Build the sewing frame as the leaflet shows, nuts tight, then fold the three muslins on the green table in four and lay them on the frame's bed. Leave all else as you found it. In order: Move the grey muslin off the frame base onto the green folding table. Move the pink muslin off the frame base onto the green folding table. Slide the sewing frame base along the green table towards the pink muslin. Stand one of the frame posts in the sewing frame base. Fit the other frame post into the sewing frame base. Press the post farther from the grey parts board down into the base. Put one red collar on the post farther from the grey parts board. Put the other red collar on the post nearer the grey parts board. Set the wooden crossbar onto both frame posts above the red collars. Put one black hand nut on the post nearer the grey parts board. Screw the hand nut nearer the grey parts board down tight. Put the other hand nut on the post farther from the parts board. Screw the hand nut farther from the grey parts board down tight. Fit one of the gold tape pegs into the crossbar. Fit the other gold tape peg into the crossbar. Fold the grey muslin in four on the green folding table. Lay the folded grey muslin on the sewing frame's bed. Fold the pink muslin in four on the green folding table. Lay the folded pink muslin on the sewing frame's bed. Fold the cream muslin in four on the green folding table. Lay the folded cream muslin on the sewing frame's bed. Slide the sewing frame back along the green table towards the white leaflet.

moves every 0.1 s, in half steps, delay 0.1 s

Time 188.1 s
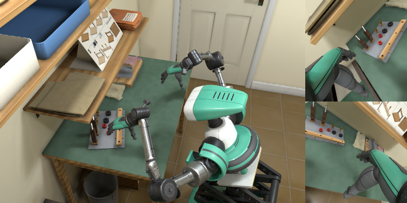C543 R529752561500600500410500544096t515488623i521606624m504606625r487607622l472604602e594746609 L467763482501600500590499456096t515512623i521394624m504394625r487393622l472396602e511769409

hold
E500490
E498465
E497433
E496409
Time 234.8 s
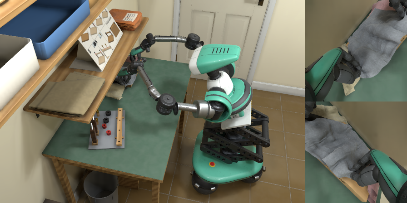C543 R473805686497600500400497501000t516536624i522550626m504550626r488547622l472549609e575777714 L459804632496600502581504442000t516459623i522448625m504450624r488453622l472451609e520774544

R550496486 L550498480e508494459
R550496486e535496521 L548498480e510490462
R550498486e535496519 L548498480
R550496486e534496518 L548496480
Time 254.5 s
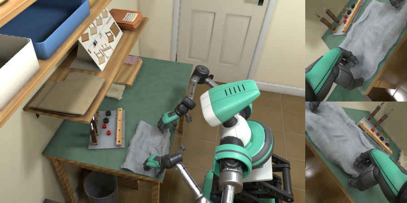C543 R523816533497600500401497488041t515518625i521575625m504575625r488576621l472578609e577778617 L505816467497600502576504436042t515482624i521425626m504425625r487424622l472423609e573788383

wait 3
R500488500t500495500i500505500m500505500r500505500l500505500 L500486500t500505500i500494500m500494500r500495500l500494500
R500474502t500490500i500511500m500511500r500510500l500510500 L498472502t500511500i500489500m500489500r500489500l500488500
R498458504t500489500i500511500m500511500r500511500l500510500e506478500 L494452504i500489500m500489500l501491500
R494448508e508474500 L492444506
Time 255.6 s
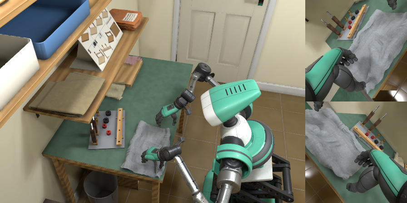C543 R521804536497600500401497488064t515507625i521586625m504587625r488587621l472589609e579773617 L503803470497600502577504436065t515493624i521413626m504413625r487413622l473411609e566787385

R487488529500504500500 L487488533500496500500
R487490533500504500500 L487490537
R485492539500504500500 L488490545
R486492543500504500500 L486492551500498500500e453490528
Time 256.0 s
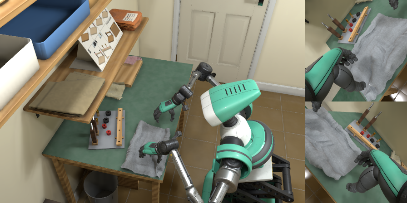C543 R518801542497600500400497491065t515507625i521586625m504587625r488587621l472590609e581774619 L500801477497600502578503437065t515493624i521413626m504413625r487413622l472411609e558786390

R484492549500504500500 L486492557500496500500
R482492553500504502500e529504519 L484492561500496502500
R480492559500504502500 L485494567
R480494563500504500500 L483494573500498500500
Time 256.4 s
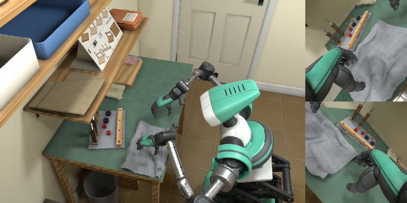C543 R515800552496600500400496494065t515507625i521586625m504587625r488587621l472590609e586775622 L497800489497600502579503439065t515493624i521413626m504413625r487413622l472411609e547784397

R479496567500504500500 L483496579500496500500
R477496571500504500500 L481496585
R477496577500504500500 L481498589502498502500e451484572
R477496579500504500500 L482496593502498502500e455482576
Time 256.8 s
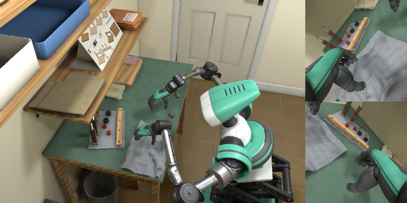C543 R510799567497600499400497497065t515507625i521586625m504587625r488587621l472590609e592778626 L493799506498600501580503440065t515493624i521413626m504413625r487413622l472411609e535782410

R477496579502504502500 L482496591e459484582
R477498575502504502500 L483498587500496500500e465488579
R482498561500504500500 L487500569e476490563
R488500543 L490500548e486494543
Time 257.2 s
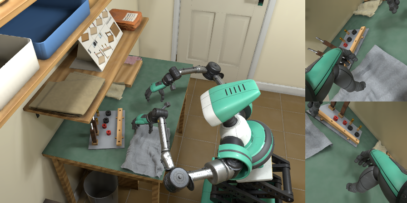C543 R506799583496600500400496500065t515507625i521586625m504587625r488587621l472590609e597780628 L490799524498600501582502442065t515493624i521413626m504413625r487413622l472411609e527778426

R493498520 L495498524
R498498506 L498498508502500502500
hold
hold
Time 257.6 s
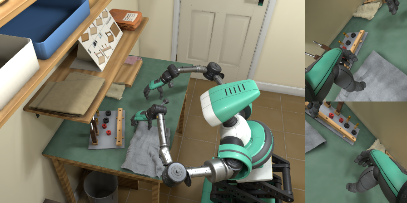C543 R504799587497600500400497500065t515507625i521586625m504587625r488587621l472590609e598780629 L489799529497600502582503442065t515493624i521413626m504413625r487413622l472411609e525777433

hold
B501496500
B502489500
B504480500
